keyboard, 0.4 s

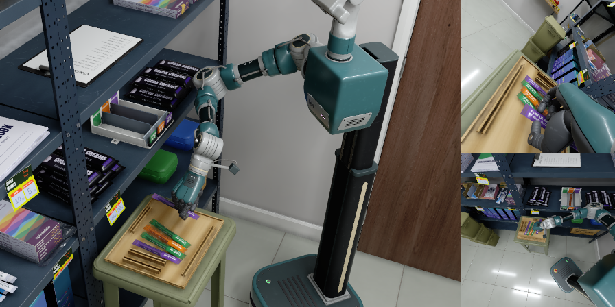R -69 1247 1308, -10 99 1, -45 -4 -89, 7, tips 18 31 106, 18 62 108, 6 44 67, -10 40 59, -21 40 54. Base. Camera 1536, 3 61 79, 100 -5 0

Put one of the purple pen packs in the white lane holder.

> d10 r47 w75 q2 l1 x7 middle 0 1 -3 ring 0 1 -2 little 0 1 -2
